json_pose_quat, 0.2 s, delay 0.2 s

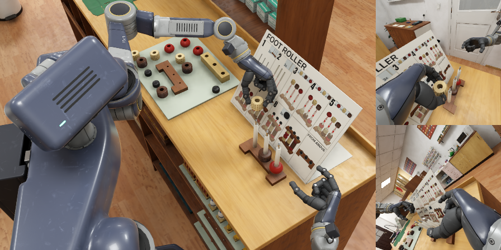R 534 29 1022, -36 93 0, 93 36 0, 50, tips 15 3 124, 15 91 125, 6 44 75, -10 40 66, -21 39 60. L 463 297 1054, -17 -47 -87, -94 34 1, 35, tips 15 -23 124, 24 -73 125, 6 -73 125, -10 -43 56, -22 -42 51. Base. Camera 231 -490 1972, 1 63 -78, 99 -14 -10
{"right": {"position": [0.534, 0.029, 1.022], "rotation": [0.583, -0.401, -0.584, -0.397], "gripper": 0.050, "thumb": [0.015, 0.003, 0.124], "index": [0.015, 0.091, 0.125], "middle": [0.006, 0.044, 0.075], "ring": [-0.010, 0.040, 0.066], "little": [-0.021, 0.039, 0.060]}, "left": {"position": [0.463, 0.297, 1.054], "rotation": [0.214, 0.556, -0.790, 0.146], "gripper": 0.035, "thumb": [0.015, -0.023, 0.124], "index": [0.024, -0.073, 0.125], "middle": [0.006, -0.073, 0.125], "ring": [-0.010, -0.043, 0.056], "little": [-0.022, -0.042, 0.051]}, "base": [0.000, 0.000, 0.000]}

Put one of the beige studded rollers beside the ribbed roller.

{"right": {"position": [0.533, 0.029, 1.022], "rotation": [0.583, -0.401, -0.585, -0.397], "middle": [0.006, 0.043, 0.075], "ring": [-0.010, 0.040, 0.067], "little": [-0.021, 0.039, 0.059]}, "left": {"position": [0.467, 0.295, 1.050], "rotation": [0.208, 0.562, -0.786, 0.150], "gripper": 0.020, "thumb": [0.016, -0.044, 0.118], "index": [0.022, -0.062, 0.123], "middle": [0.006, -0.064, 0.122], "ring": [-0.010, -0.042, 0.056], "little": [-0.021, -0.041, 0.051]}}
